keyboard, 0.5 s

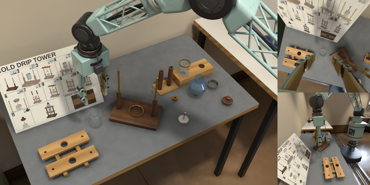R -151 1080 970, 0 100 0, 79 0 61, 80. Base. Camera 1275, 2 74 67, 100 -3 0

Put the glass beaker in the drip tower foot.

> f44
